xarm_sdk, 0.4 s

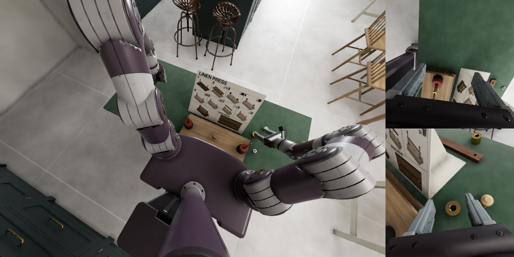R 426 -238 91, 47 57 -67, 77 -64 -1, 61. L 306 383 309, 0 0 -100, 100 1 0, 92. Base. Camera -8 25 858, 32 16 -93, 45 -89 0
right.set_servo_cartesian([426.3, -237.5, 90.6, -179.5, -47.8, 50.1])
right.set_gripper_position(556)
left.set_servo_cartesian([305.7, 383.4, 309.4, 179.8, -0.2, 90.8])
left.set_gripper_position(831)
base.move(0.0, 0.0, 0.0)

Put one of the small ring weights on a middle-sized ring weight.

right.set_servo_cartesian([428.6, -234.7, 76.9, -179.5, -47.7, 50.0])
left.set_servo_cartesian([305.9, 383.5, 309.3, 179.8, -0.2, 90.8])
base.move(-0.1, 0.0, 0.0)
